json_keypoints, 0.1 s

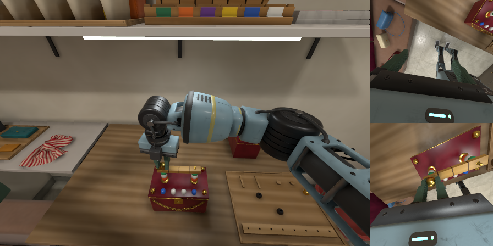R 468 28 997, 0 1 -100, -30 -95 -1, 21. L 289 302 1205, 0 0 -100, 0 -100 0, 110. Base. Head -7 37. Camera 152 -10 1409, 79 -10 -60, -12 -99 0
{"right": {"points": [468.0, 26.8, 1116.9, 474.3, 47.3, 997.1, 461.9, 7.8, 996.8]}, "left": {"points": [288.7, 301.7, 1325.2, 288.6, 236.5, 1205.3, 288.8, 366.5, 1205.1]}, "base": [0.0, 0.0, 0.000], "head": [-0.121, 0.650]}

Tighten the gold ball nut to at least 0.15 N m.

{"right": {"points": [469.6, 25.4, 1114.9, 476.0, 33.6, 994.9, 462.1, 19.2, 994.9]}, "left": {"points": [289.1, 301.3, 1325.3, 289.0, 236.1, 1205.4, 289.2, 366.1, 1205.3]}, "base": [0.0, -0.1, 0.000], "head": [-0.122, 0.650]}
